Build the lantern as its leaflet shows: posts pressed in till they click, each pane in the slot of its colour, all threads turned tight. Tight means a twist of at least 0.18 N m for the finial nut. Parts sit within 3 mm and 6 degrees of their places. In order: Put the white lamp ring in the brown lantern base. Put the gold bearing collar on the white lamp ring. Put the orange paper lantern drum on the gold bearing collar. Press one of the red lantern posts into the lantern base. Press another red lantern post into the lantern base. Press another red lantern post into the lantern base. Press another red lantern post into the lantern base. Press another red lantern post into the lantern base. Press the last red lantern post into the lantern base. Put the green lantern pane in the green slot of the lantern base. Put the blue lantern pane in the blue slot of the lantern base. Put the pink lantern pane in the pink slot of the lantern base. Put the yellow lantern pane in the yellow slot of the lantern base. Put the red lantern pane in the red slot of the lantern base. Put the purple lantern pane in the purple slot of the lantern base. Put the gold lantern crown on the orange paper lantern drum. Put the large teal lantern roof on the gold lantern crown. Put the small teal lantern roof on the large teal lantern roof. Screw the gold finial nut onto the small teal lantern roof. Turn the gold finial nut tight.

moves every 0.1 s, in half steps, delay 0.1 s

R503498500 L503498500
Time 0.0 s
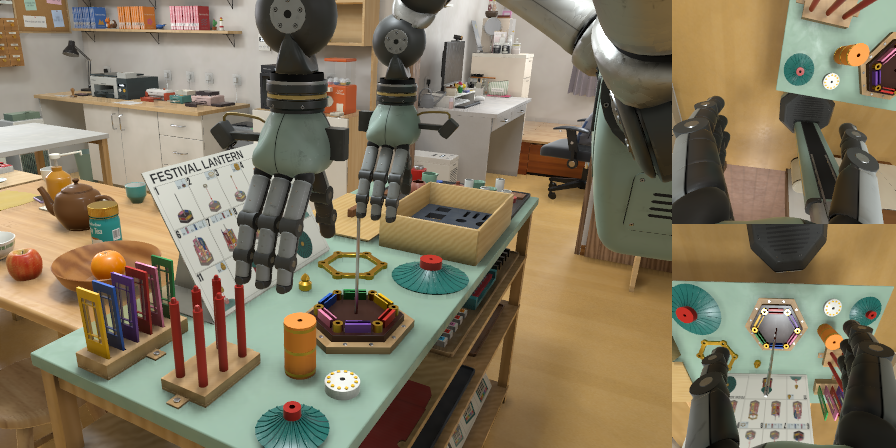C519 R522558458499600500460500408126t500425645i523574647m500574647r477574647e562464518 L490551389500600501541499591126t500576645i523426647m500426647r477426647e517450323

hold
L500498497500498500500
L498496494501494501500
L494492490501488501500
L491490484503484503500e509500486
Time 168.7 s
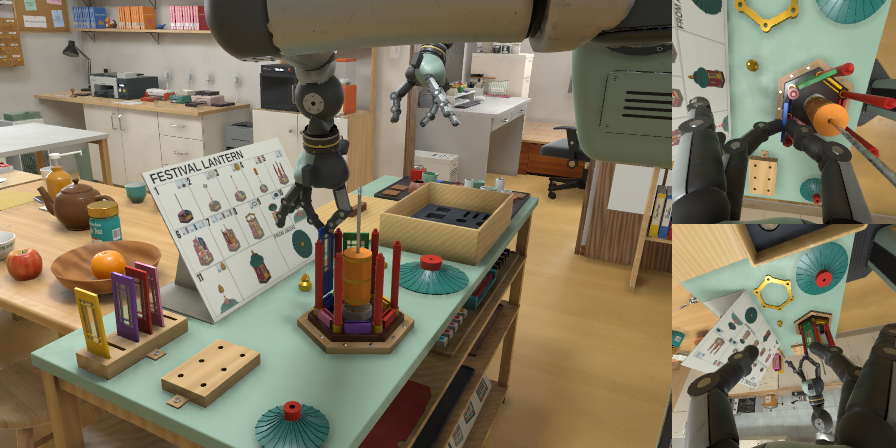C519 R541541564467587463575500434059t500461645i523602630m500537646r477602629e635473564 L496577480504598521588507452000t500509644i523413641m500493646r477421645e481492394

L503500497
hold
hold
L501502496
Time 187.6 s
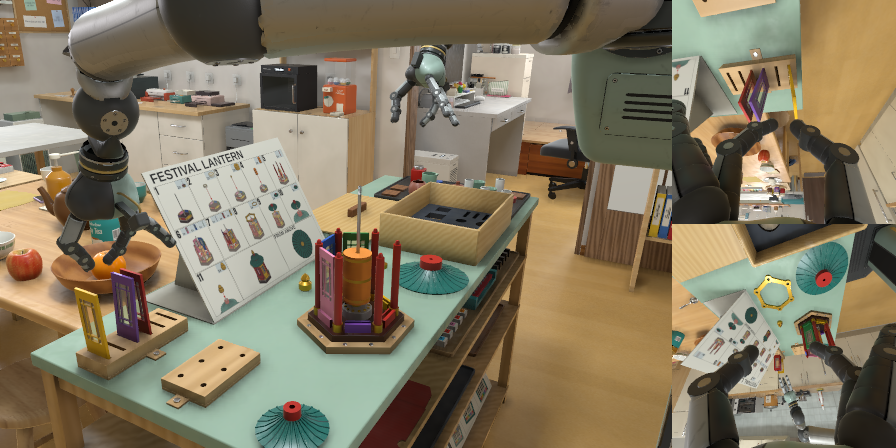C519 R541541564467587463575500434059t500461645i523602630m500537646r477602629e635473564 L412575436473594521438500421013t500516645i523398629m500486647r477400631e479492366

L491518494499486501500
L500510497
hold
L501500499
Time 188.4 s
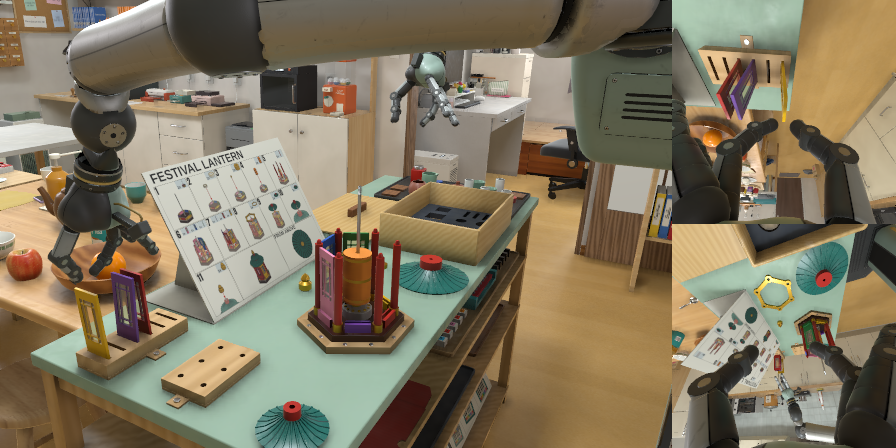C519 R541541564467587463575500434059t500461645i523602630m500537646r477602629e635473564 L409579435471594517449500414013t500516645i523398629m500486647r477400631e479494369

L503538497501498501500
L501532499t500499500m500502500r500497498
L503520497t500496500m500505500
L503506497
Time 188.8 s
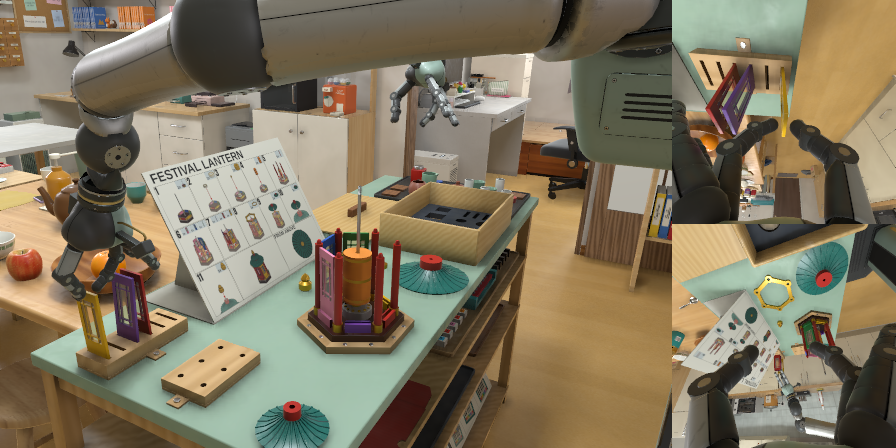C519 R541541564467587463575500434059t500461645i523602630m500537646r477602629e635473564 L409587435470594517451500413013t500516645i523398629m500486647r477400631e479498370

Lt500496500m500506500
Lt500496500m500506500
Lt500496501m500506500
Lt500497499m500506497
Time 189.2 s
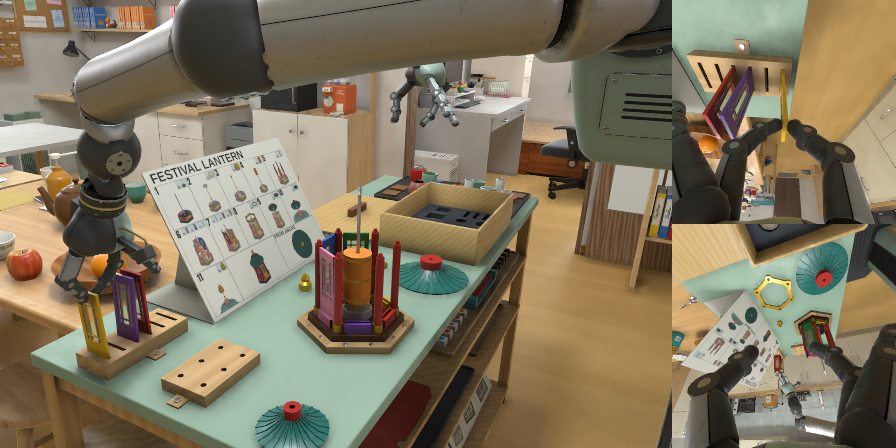C519 R541541564467587463575500434059t500461645i523602630m500537646r477602629e635473564 L409588435470594517451500413004t500512645i523398629m500491647r477398629e479499370

Lt500491495i500503503m500516491r500504504
Lt500484491i500505505m500525485r500506505
Lt500482490i500506505m500527483r500506505
Li500506505m500526484r500506505
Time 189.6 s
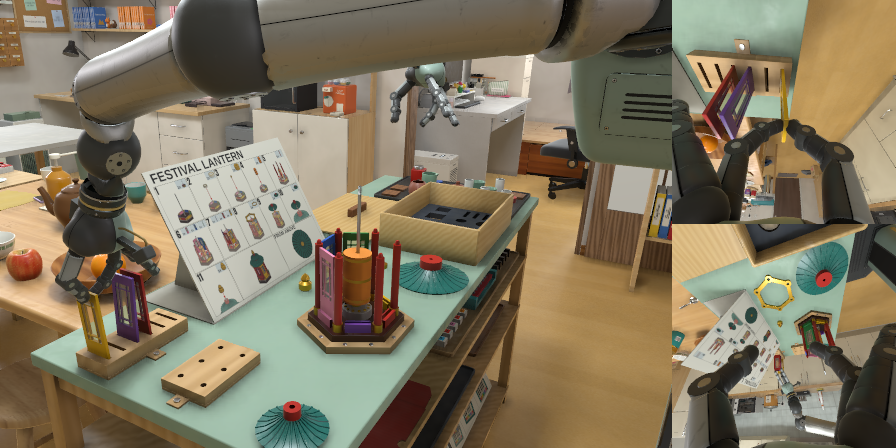C519 R541541564467587463575500434059t500461645i523602630m500537646r477602629e635473564 L409588435470594517451500413000t500511644i523400632m500494646r477401633e479499370

L501494499i500506505r500506505
L500488497i500507505m500526485r500507505
L500478497r500506504
L503466497i500506504
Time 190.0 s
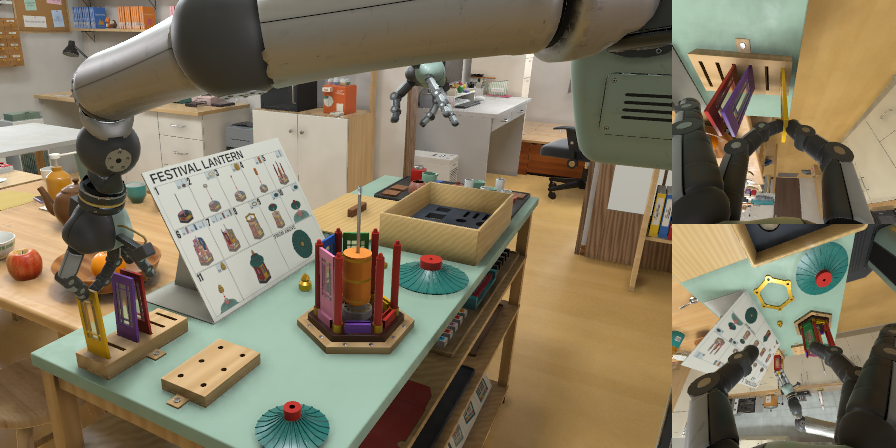C519 R541541564467587463575500434059t500461645i523602630m500537646r477602629e635473564 L409587435470594517451500413000t500510644i523408638m500494646r477409638e479498370

L510452499i500506504r500505503
L523440500
L550438507500502500500t500483492r500505503
L578444513500504497500e501474470
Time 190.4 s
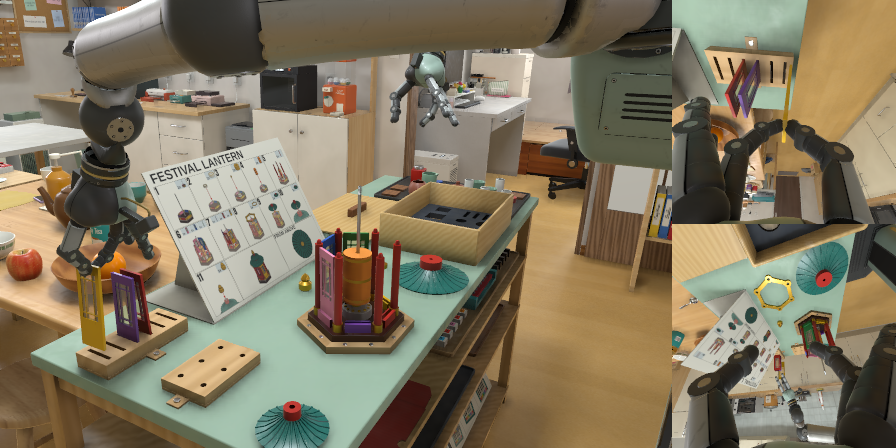C519 R541541564467587463575500434059t500461645i523602630m500537646r477602629e635473564 L413576436470594517451500413000t500510644i523414642m500494646r477414641e479494367

L598448521500506497500e501476476
L609450529500508500500e500476486
Re494496500 L615450538500510500500m500527484r500502501e501474499
Re494488500 L616450545501510499500e499452516
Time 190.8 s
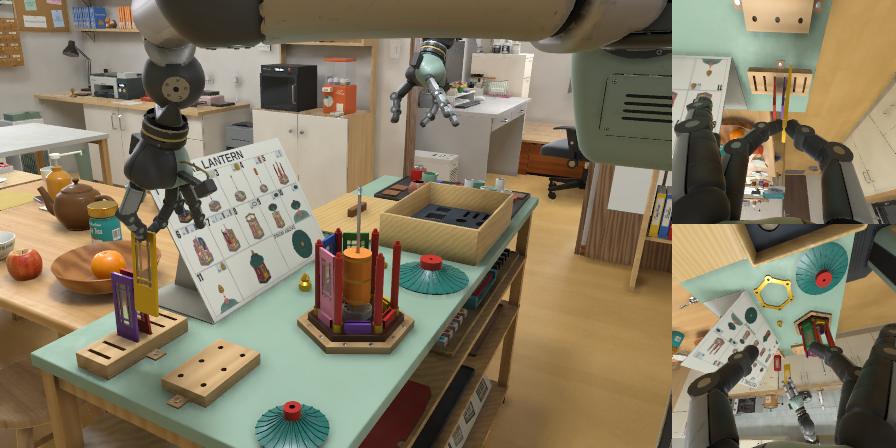C519 R541542564467587463575500434059t500461645i523602630m500537646r477602629e635474564 L434565442470594519446500416000t500510644i523415642m500493646r477416643e479488360

L615450552501510499500e499426533
L616454553500512497500e500430545
L612454555500512497500e503438551
L612458558500512497500e507434561
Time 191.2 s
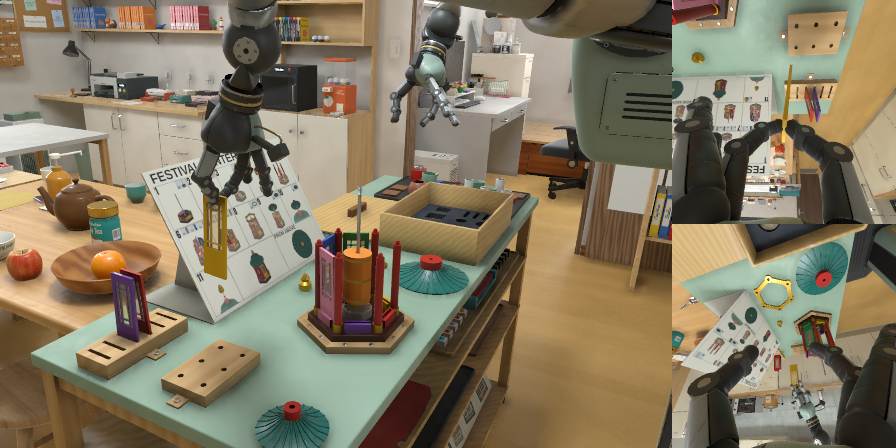C519 R541541564467587463575500434059t500461645i523602630m500537646r477602629e635472564 L456555453472594522440501420000t500510644i523415642m500493646r477417643e479476365

L610460559500514497500e512436568
L610460559503514497500e516448569
L612462561503514497500e523444573
L613466559501514499500e527452581
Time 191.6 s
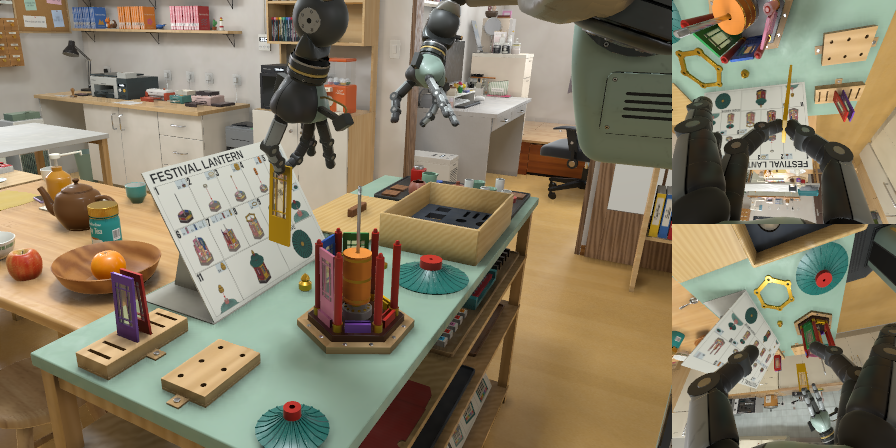C519 R541542564467587463575500434059t500461645i523602630m500537646r477602629e635472564 L483546468476594525432503427000t500510644i523415642m500493646r477417643e482462379

L615470558501514499500e527468583
L615480558501516499500e528482585
L613492553503516497500e531488582
L609508546501516496500
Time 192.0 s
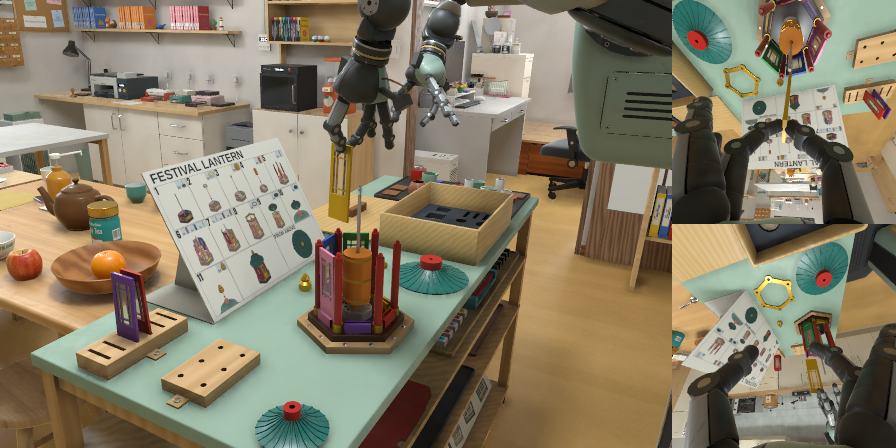C519 R541541564467587463575500434059t500461645i523602630m500537646r477602629e635472564 L505541480479594528425503434000t500510644i523415642m500493646r477417643e488454397

L602534534501516499500
L592562521501516499500
L576588505501514499500
L558600493501512499500
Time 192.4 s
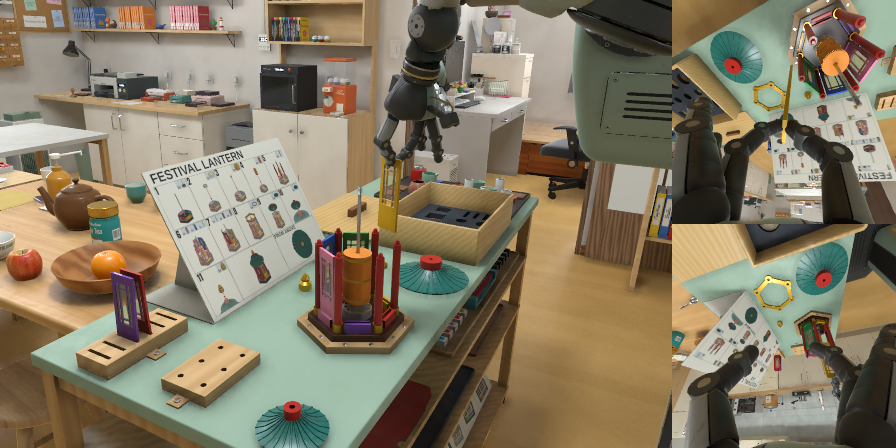C519 R541541564467587463575500434059t500461645i523602630m500537646r477602629e635472564 L529551490485594531417505444000t500510644i523415642m500493646r477417643e494457415

L538602482501512499500e501564530
L520592477501510499500
L503568477
L491544477
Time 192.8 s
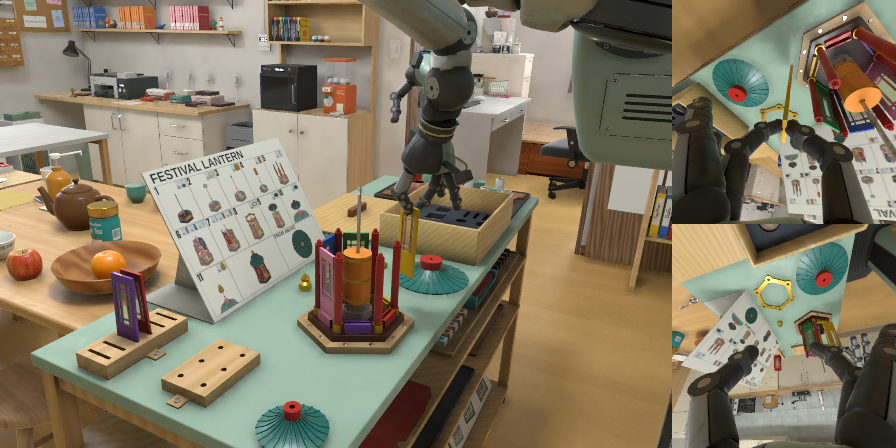C519 R541541564467587463575500434059t500461645i523602630m500537646r477602629e635472564 L536572487488594532413505451000t500510644i523415642m500493646r477417643e494471422

L489522483500502500500
L493508490
L496500496
hold
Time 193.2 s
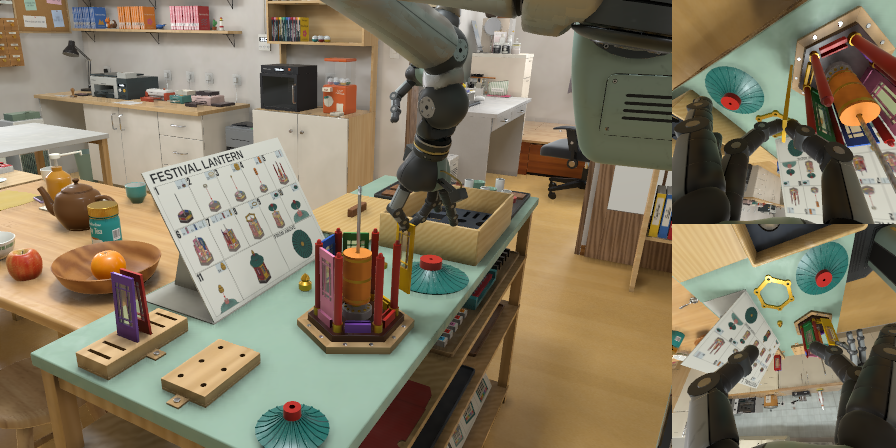C519 R541541564467587463575500434059t500461645i523602630m500537646r477602629e635472564 L534577484488594532413505451000t500510644i523415642m500493646r477417643e492475420

hold
hold
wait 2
L490498490503500500500
L480498483
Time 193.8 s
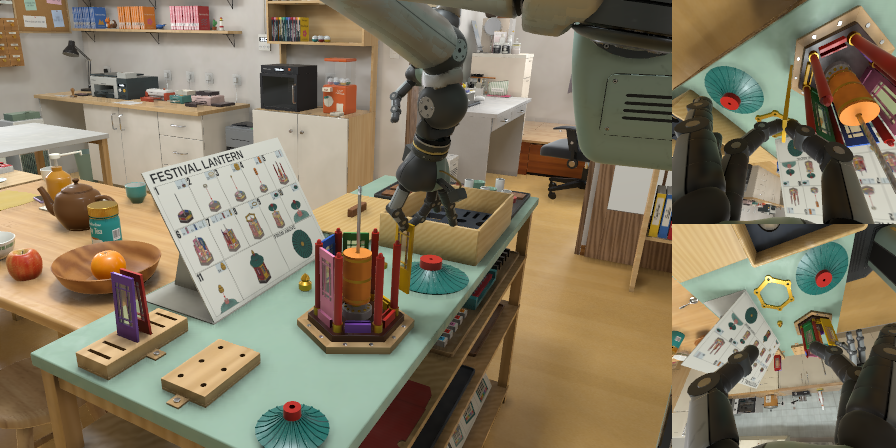C519 R541541564467587463575500434059t500461645i523602630m500537646r477602629e635472564 L534577484488594532413505451000t500510644i523415642m500493646r477417643e492475420

L469500475501502499500
L462500470503502497500
L469502477
L483504486
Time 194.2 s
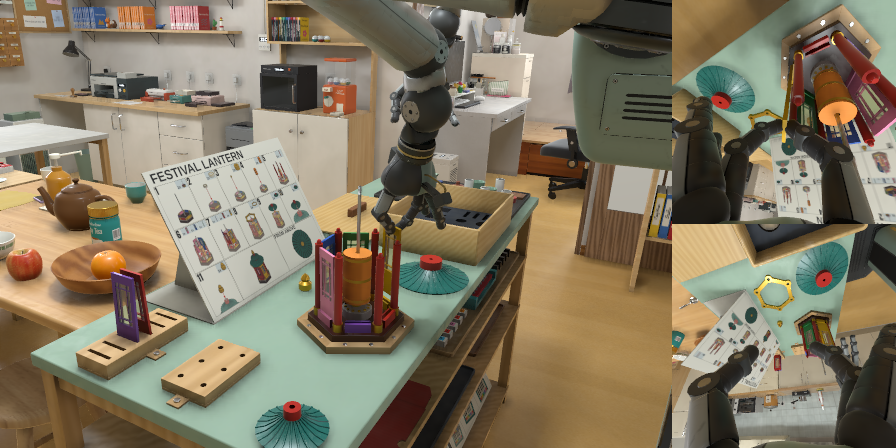C519 R541541564467587463575500434059t500461645i523602630m500537646r477602629e635472564 L526577479489593534413507452000t500510644i523415642m500493646r477417643e487476411

hold
L500500497
hold
hold
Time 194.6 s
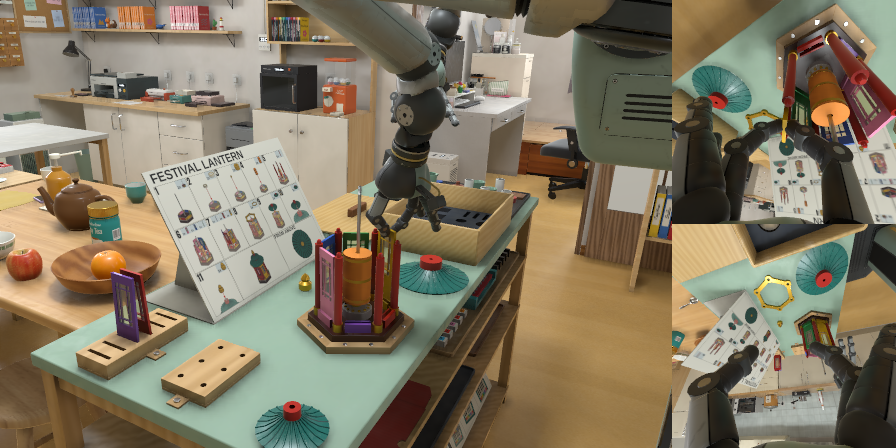C519 R541542564467587463575500434059t500461645i523602630m500537646r477602629e635472564 L525578478489593534412507452000t500510644i523415642m500493646r477417643e485476408

hold
hold
L503500497
L504504499
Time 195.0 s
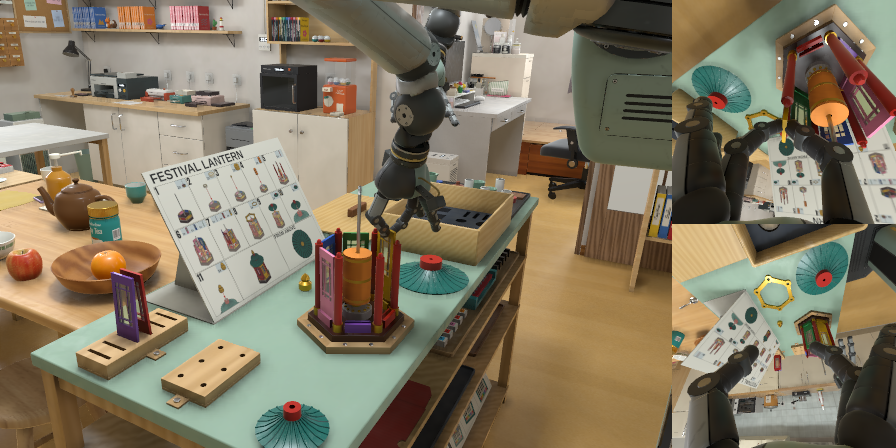C519 R541541564467587463575500434059t500461645i523602630m500537646r477602629e635472564 L525578478489593534412508452000t500510644i523415642m500493646r477417643e485476407

L503510497
L500512497
L500508497e501502504
hold
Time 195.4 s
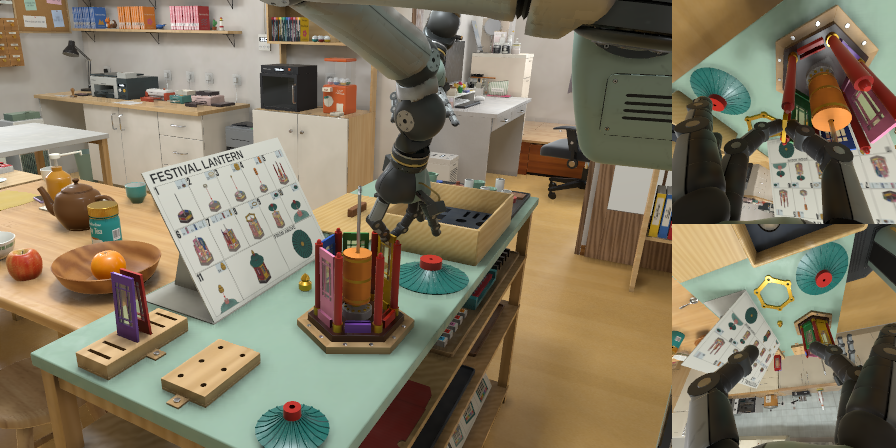C519 R541541564467587463575500434059t500461645i523602630m500537646r477602629e635472564 L525580478489593534412507452000t500510644i523415642m500493646r477417643e485478408

hold
hold
L504508499
L504518499
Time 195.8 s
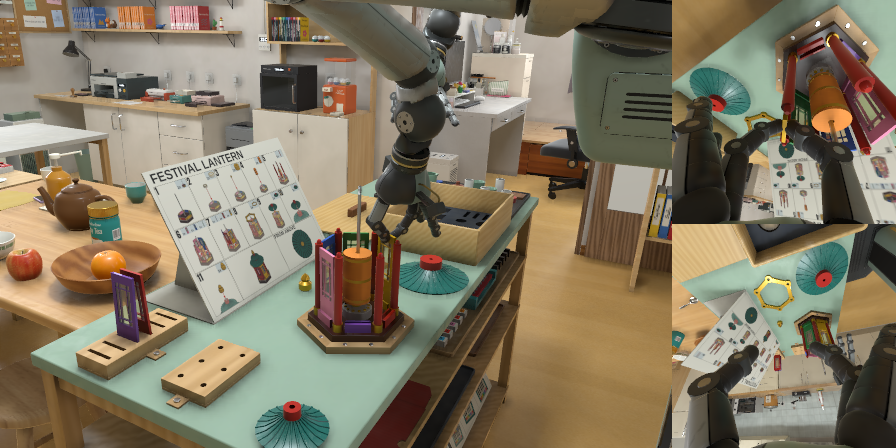C519 R541541564467587463575500434059t500461645i523602630m500537646r477602629e635472564 L525581478489593534412507452000t500510644i523415642m500493646r477417643e486478408

L504514499
hold
hold
hold
L500498497500502500500t500492496m500514493
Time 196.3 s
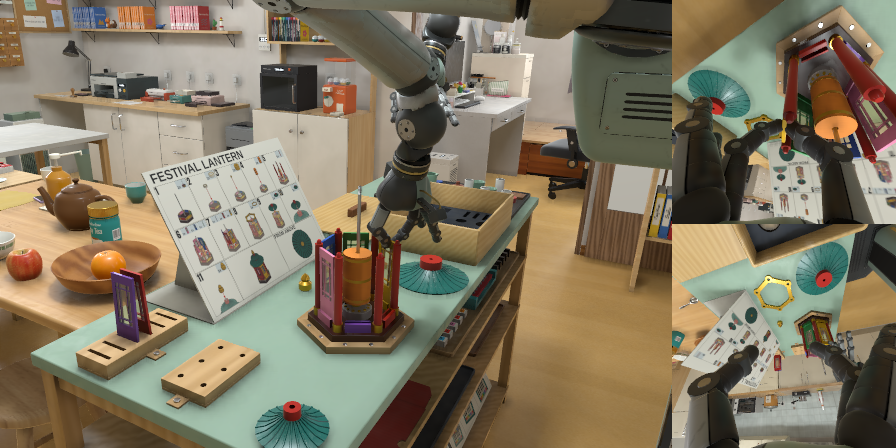C519 R541541564467587463575500434059t500461645i523602630m500537646r477602629e635472564 L526583479489593534412507452000t500510644i523415642m500493646r477417643e486480409

Lt500501500m500501500
Lm500499500
hold
Lt500501500m500500499
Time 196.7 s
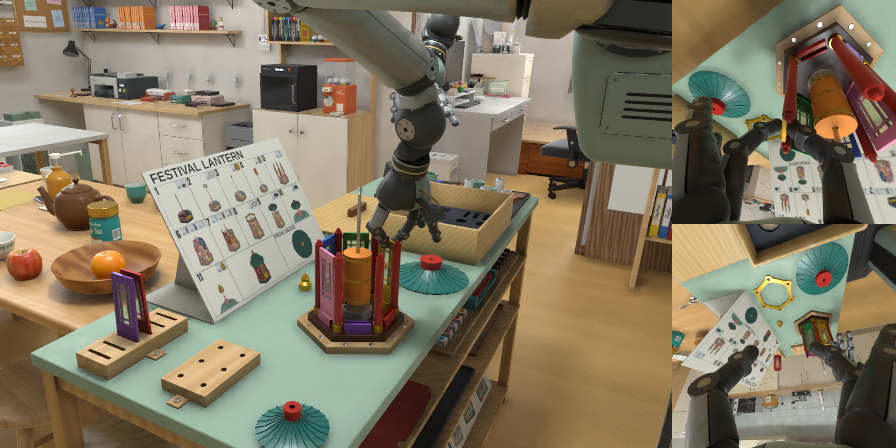C519 R541541564467587463575500434059t500461645i523602630m500537646r477602629e635472564 L525583479490593534412507453003t500511644i523415642m500491647r477417643e486480409

Lm500500499
Lt500505500i500499499m500496499r500499499
Lt500509500i500491494m500491499r500490494
Li500487491m500492500r500487492
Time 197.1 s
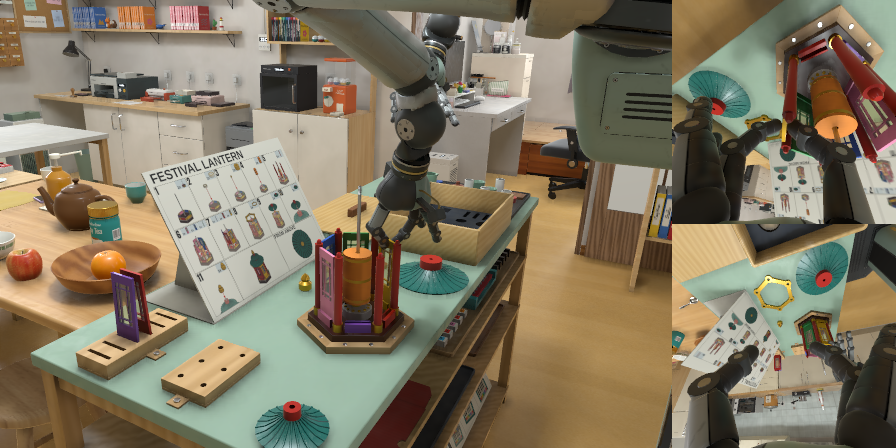C519 R541541564467587463575500434059t500461645i523602630m500537646r477602629e635472564 L526583479490593534412507453005t500513644i523415642m500490646r477418643e486480409

Lt500504501i500486490m500495501r500487491
Li500492494r500491493
Li500495495r500493494
Lt500499500i500496497r500491493
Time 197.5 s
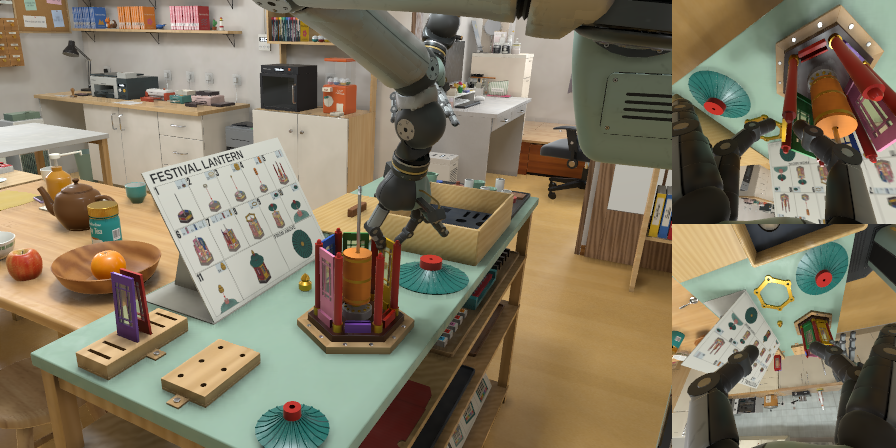C519 R541541564467587463575500434059t500461645i523602630m500537646r477602629e635472564 L526583479490593534412507453019t500519645i523401632m500483647r477405636e486480409

hold
Li500496496r500496496
Li500498498
hold
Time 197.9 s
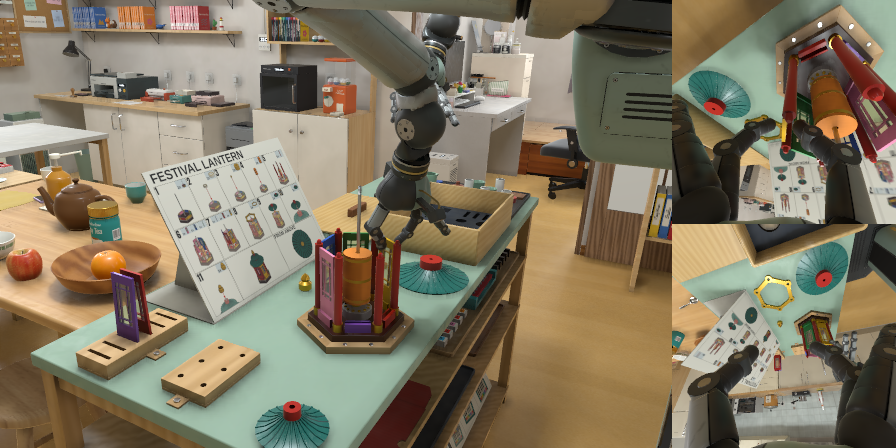C519 R541541564467587463575500434059t500461645i523602630m500537646r477602629e635472564 L526583479490593534412507453019t500519645i523398630m500483647r477398629e486480409

L501496496
L501490496
L501480499
L500470497t500498500m500502500
L499458493500502500500m500504499
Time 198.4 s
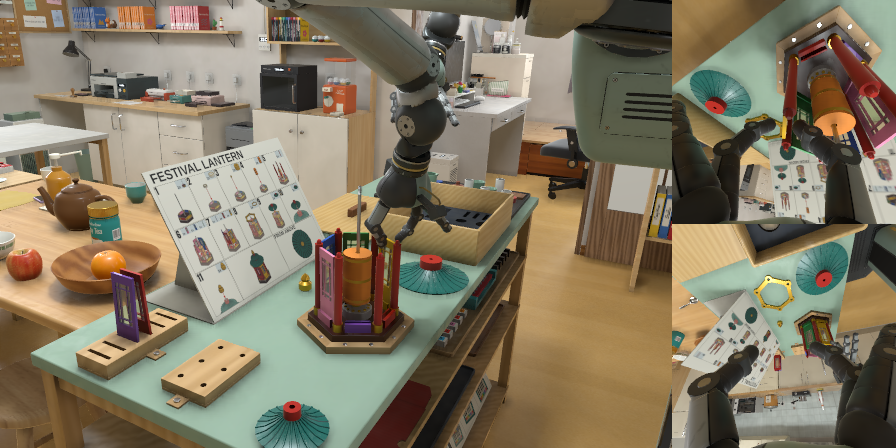C519 R541541564467587463575500434059t500461645i523602630m500537646r477602629e635472564 L526581479490593534412508453019t500519645i523397629m500483647r477398629e486478409

L499452484500506500500t500493498i500503503m500511496r500503503
L490466465499516499500t500499500i500500501m500501500r500500501
L476484445496528499500t500495498i500502501m500506498r500502502e477482427
L450496442490542499500t500501501i500499499m500496502r500499499e476482411
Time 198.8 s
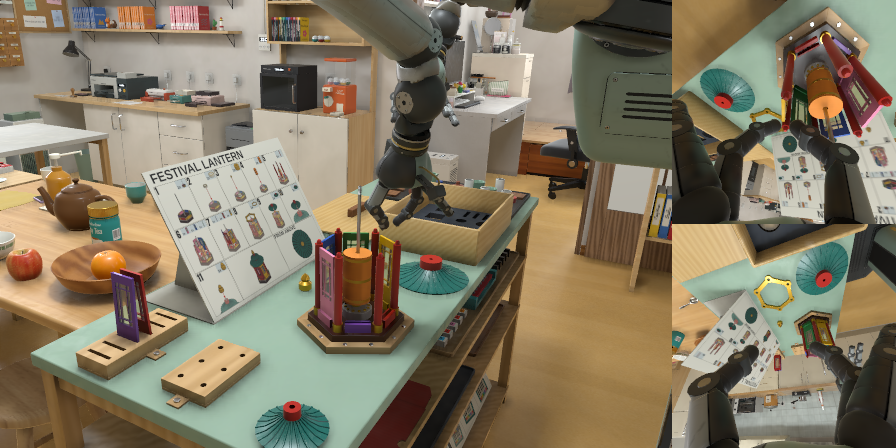C519 R541542564467587463575500434059t500461645i523602630m500537646r477602629e635472564 L525573475492594534409507458008t500515644i523398630m500490645r477398630e484473403

L425502454484556499500i500498498
L401504466479570499500i500497498r500496497
L388502476476578501500i500496497
L378500483476584507500i500498498r500498498e513464527
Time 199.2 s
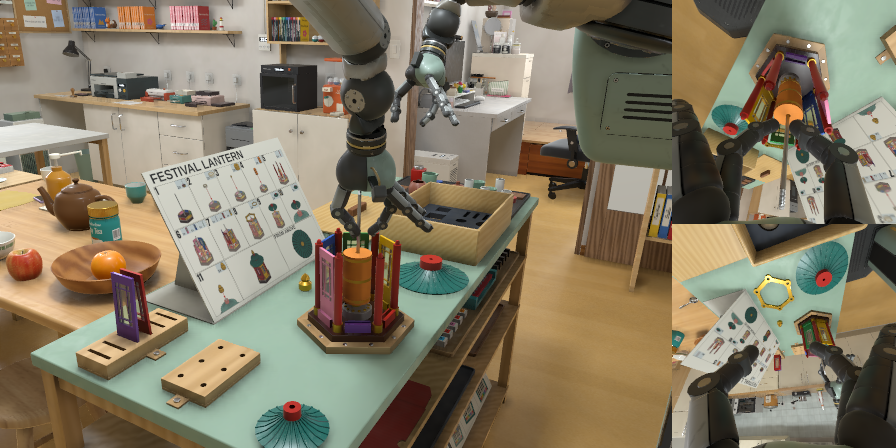C519 R541541564467587463575500434059t500461645i523602630m500537646r477602629e635472564 L509573464505597524400506497012t500516645i523399631m500486646r477399631e481469386

L374500485476588513500
L374498485479588516500
L373498483483588517500i500498498e513502552
L370500483486590520500e502530533
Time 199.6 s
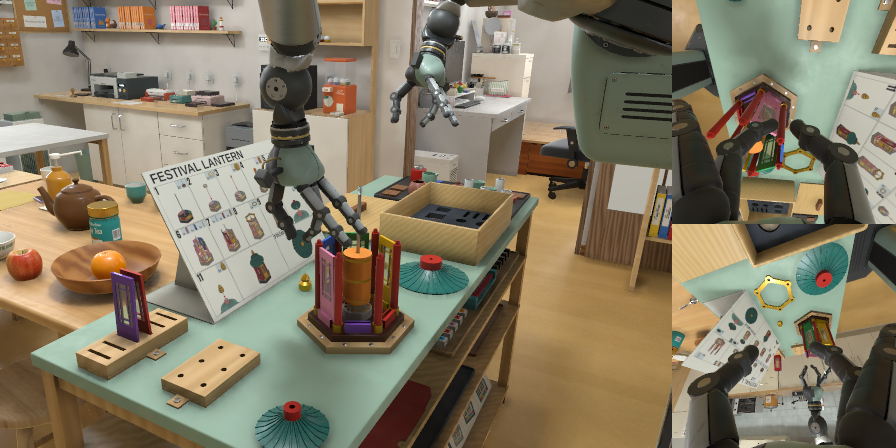C519 R541542564467587463575500434059t500461645i523602630m500537646r477602629e635472564 L482573461507600503418504557013t500516645i523399631m500486647r477397629e484462394

L374502482490590521500e499532521
L376502483494588520500e494532506
L377500485497588517500e492530494
L378500483500586514500e490530487
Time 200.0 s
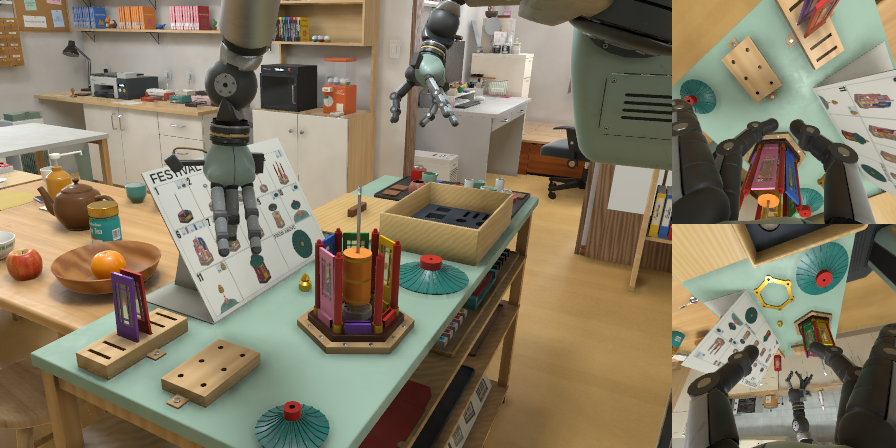C519 R541542564467587463575500434059t500461645i523602630m500537646r477602629e635472564 L457574458493600496464502593013t500516645i523400631m500486647r477397629e484467398

L387500483503580511500e490532487
L401504486503570506500e493540496
L418510489501556501500e499542516
L445518493501540501500
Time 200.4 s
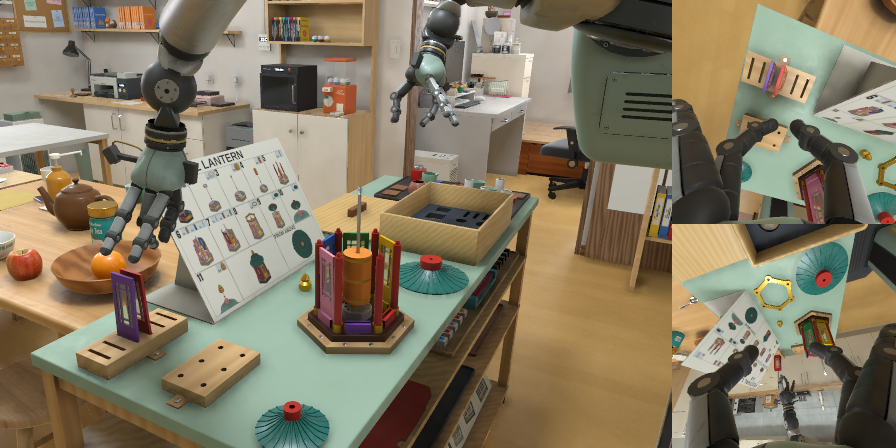C519 R541541564467587463575500434059t500461645i523602630m500537646r477602629e636472564 L428574454484599505530500595013t500516645i523400631m500486647r477397629e482474395

L470522496500524503500
L489518497500510503500e503532514
L496510496
hold
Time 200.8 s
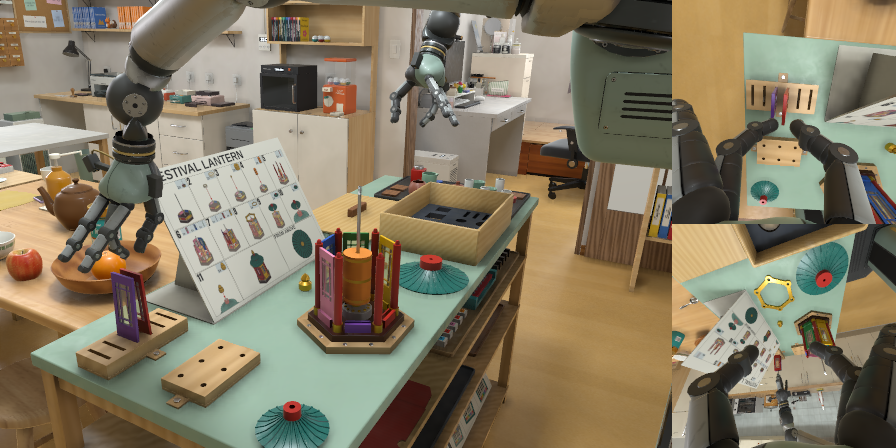C519 R541542564467587463575500434059t500461645i523602630m500537646r477602629e636472564 L420578454485599508549501587013t500516645i523400631m500486647r477397629e482480398

hold
hold
hold
L506508500500502500500
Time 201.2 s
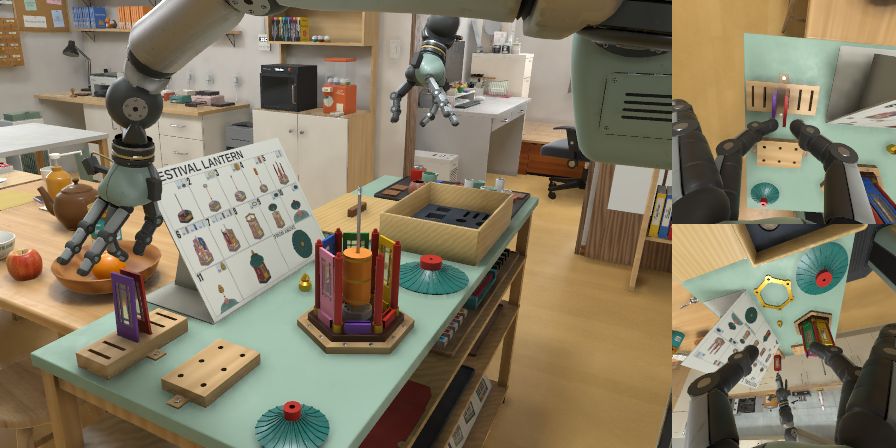C519 R541541564467587463575500434059t500461645i523602630m500537646r477602629e636472563 L419579453484598508549501587013t500516645i523400631m500486647r477397629e482481398

L507520501
L507530501501502499500
L507534501
L506530500
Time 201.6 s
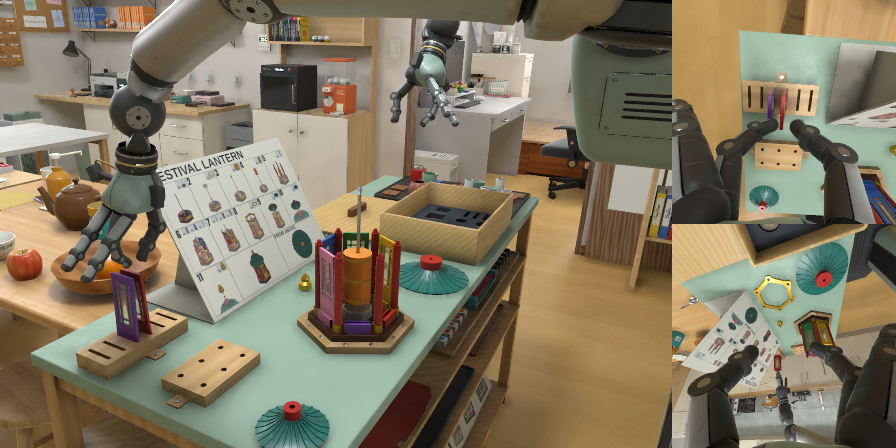C519 R541541564467587463575500434059t500461645i523602630m500537646r477602629e636472564 L420582454485599508550501587013t500516645i523400631m500486647r477397629e482483399

L504524499
L503512497
hold
hold
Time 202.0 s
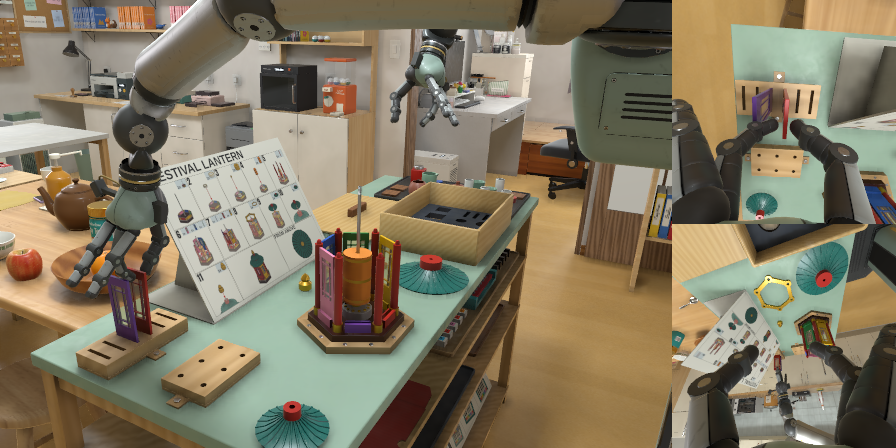C519 R541542564467587463575500434059t500461645i523602630m500537646r477602629e636472564 L421588455485599509550500586013t500516645i523400631m500486647r477397629e482487400

Lt500498500i500498498m500502500
Lt500495500m500505500
Lt500495500
Lt500495500m500505500
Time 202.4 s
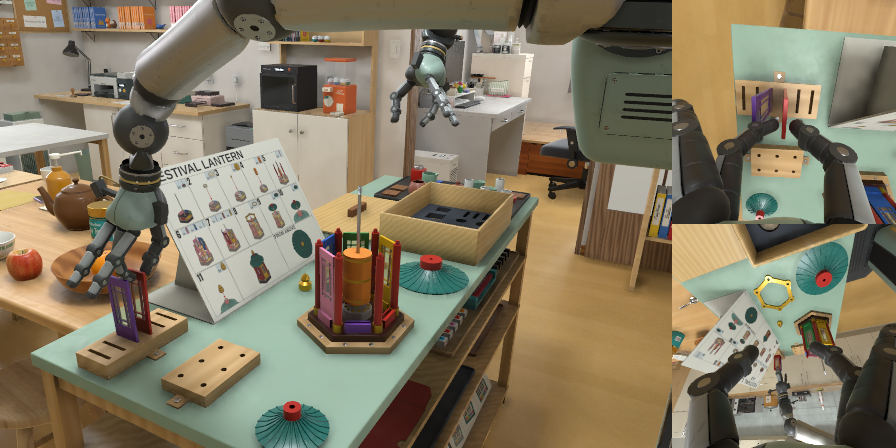C519 R541541564467587463575500434059t500461645i523602630m500537646r477602629e636472563 L421588455485599509550500586011t500515645i523400631m500487647r477397629e482487400

Lt500495500m500505500
Lt500495500m500505500
Lt500494497i500498498m500510495r500502502
Lt500487493i500501501m500520488r500506505
Lt500482489i500504503m500528482
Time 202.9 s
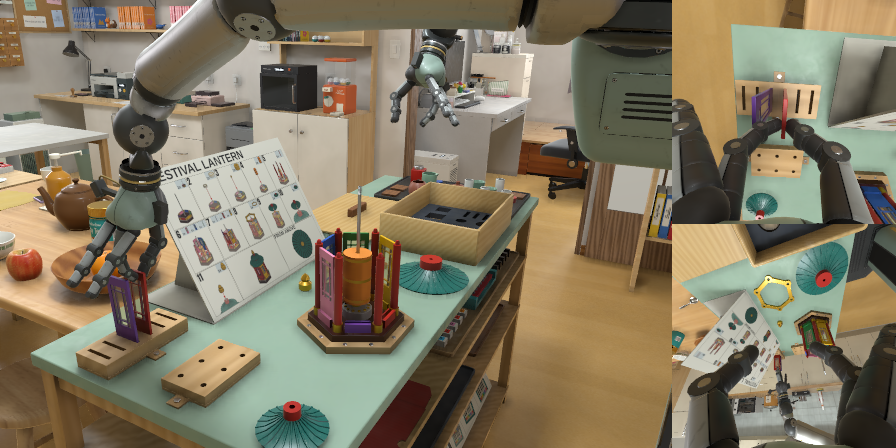C519 R541541564467587463575500434059t500461645i523602630m500537646r477602629e636472564 L421588455485599509550500586001t500510646i523400632m500491648r477397629e482487400

L503494497i500506505m500527484r500506505
L503488497i500507505r500506505
L501478496t500483491i500507505r500506505
L503468497r500507505
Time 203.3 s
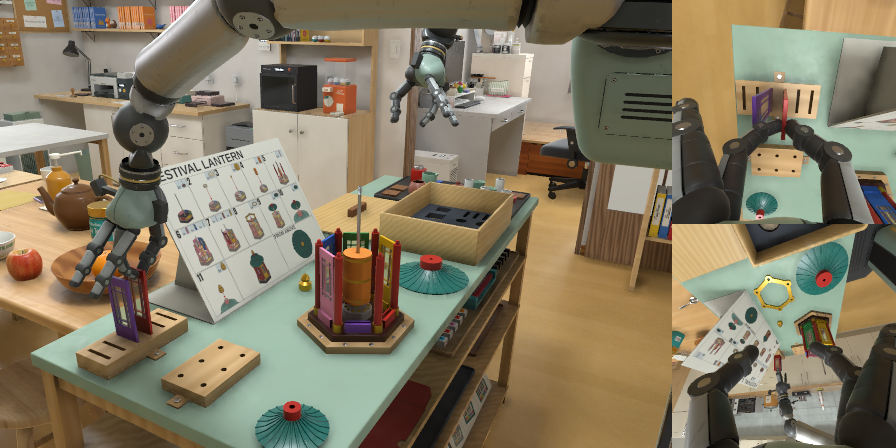C519 R541542564467587463575500434059t500461645i523602630m500537646r477602629e636472564 L421587455485599509550500586000t500509644i523406636m500492646r477404635e482486400

L508456497i500505503
L517450494500496500500
L544460490500484500500i500504502r500503502
L575474490500474500500i500504502r500503502
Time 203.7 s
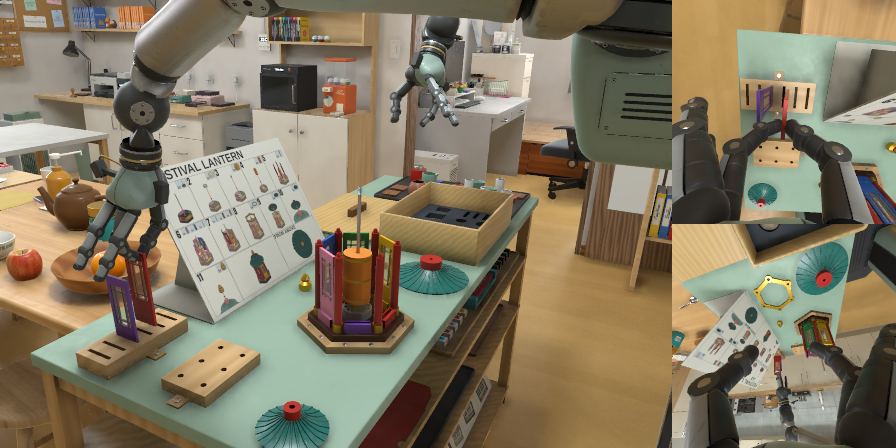C519 R541542564467587463575500434059t500461645i523602630m500537646r477602629e636472563 L422580455485598509550500587000t500509644i523412640m500492646r477411640e481480397

L599488488500466500500i500504502
L615496487500460500500i500505502
L626500484499456501500
L630498486497454500500i500504502
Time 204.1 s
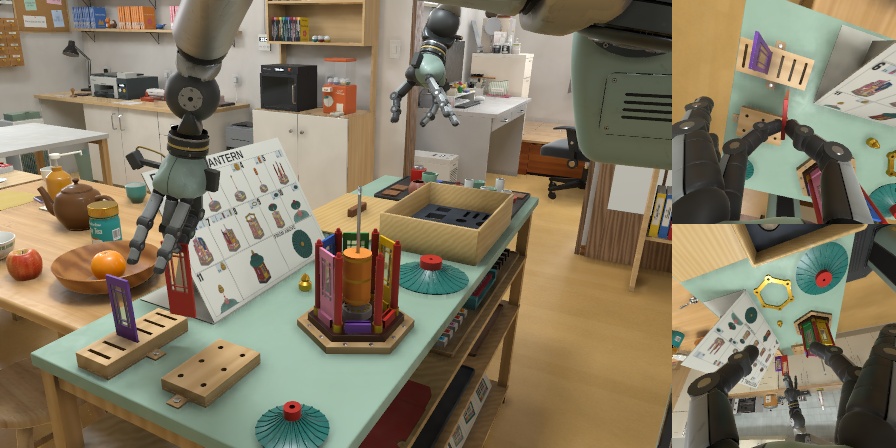C519 R541541564467587463575500434059t500461645i523602630m500537646r477602629e636472563 L439576453483598505530500595000t500509644i523416643m500492646r477414642e480476386

L633498485497454500500e501498510
L631498484499454499500e507478527
L633498483499452499500e514462545
L631498484496452499500e519460558
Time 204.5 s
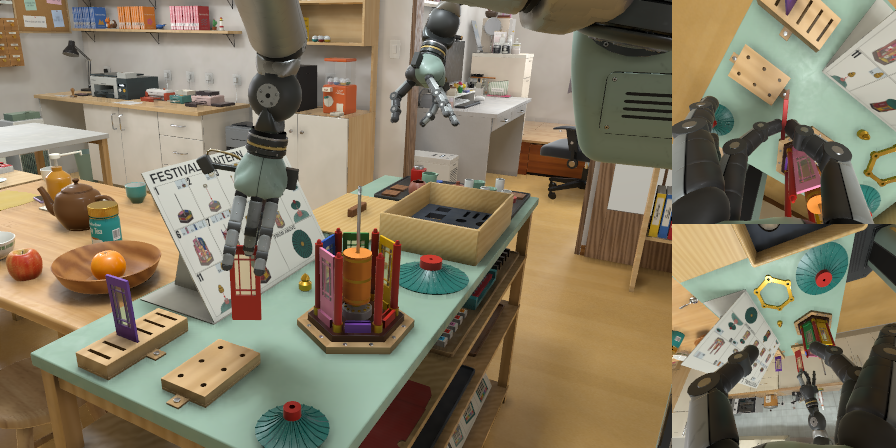C519 R541541564467587463575500434059t500461645i523602630m500537646r477602629e635472564 L471575451482598497492501600000t500509644i523421645m500492646r477414642e480473386

L633496485497452497500e523466565
L633496488497450497500e526470568
L634498495497448497500e534472579
L630498505497446497500e540490588
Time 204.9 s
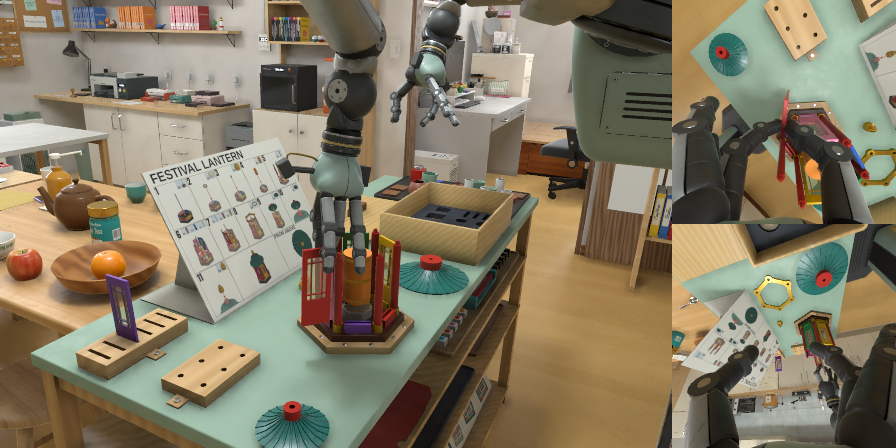C519 R541541564467587463575500434059t500461645i523602630m500537646r477602629e635472564 L500575448485598490457503590000t500509644i523421645m500492646r477414642e484465399

L625498519499446499500e545488588
L613500534500448497500e548498585
L592502541500454497500e541510569
L565504542499462499500e533520555
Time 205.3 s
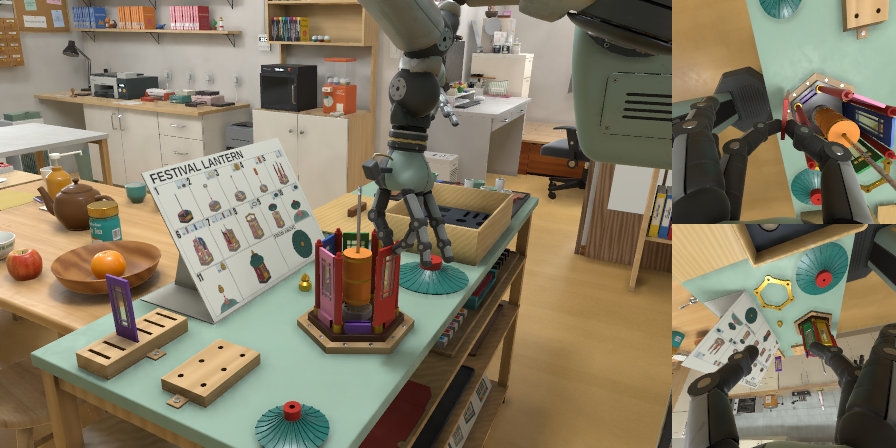C519 R541541564467587463575500434059t500461645i523602630m500537646r477602629e635472564 L526575453492598484426505567000t500509644i523421645m500492646r477414642e493463418

L534506537500474500500e520524537
L507506527501486499500e509516517
L496506516501494499500
L494504506
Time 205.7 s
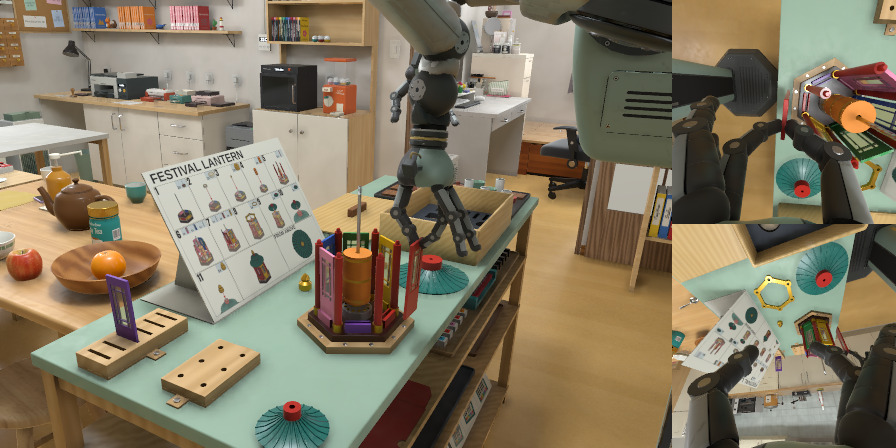C519 R541541564467587463575500434059t500461645i523602630m500537646r477602629e635472564 L535576461496598482414505550000t500509644i523421645m500492646r477414642e498466426

hold
hold
hold
hold
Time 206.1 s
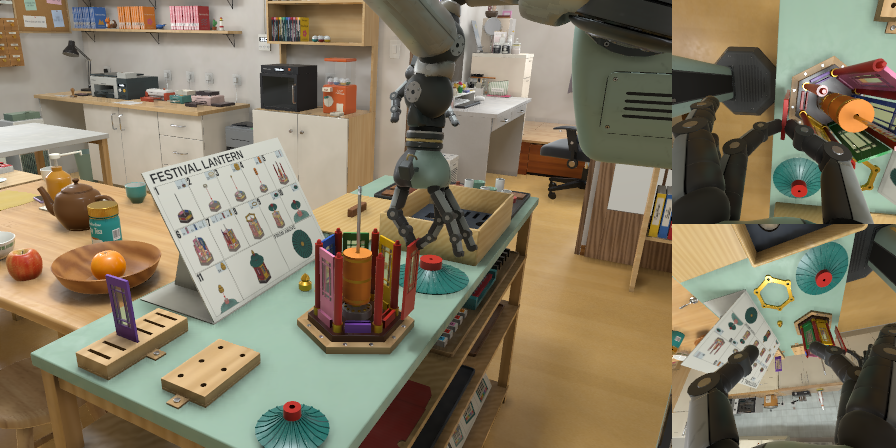C519 R541541564467587463575500434059t500461645i523602630m500537646r477602629e635472564 L534577462496598482413506550000t500509644i523421645m500492646r477414642e498467427

L489498503
L477498511499498499500
L465500518500498497500
L459502521500500497500
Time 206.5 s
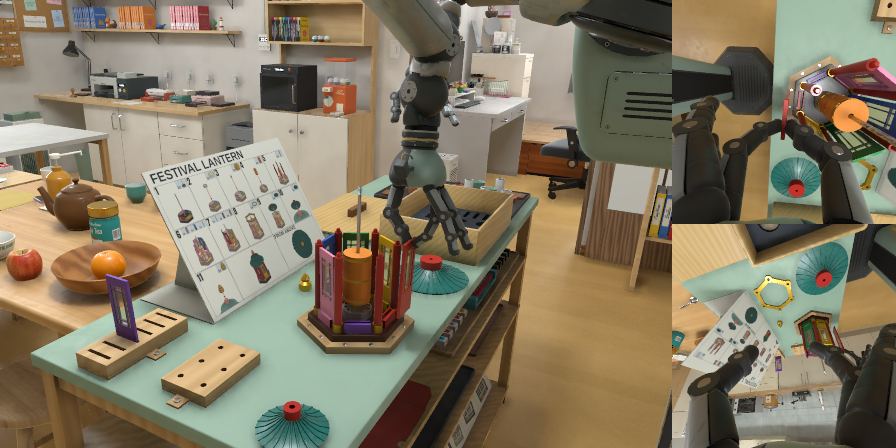C519 R541541564467587463575500434059t500461645i523602630m500537646r477602629e635472564 L532577464497598482413506549000t500509644i523421645m500492646r477414642e498467426

L468502516499500499500
L482504507
L493502501
hold
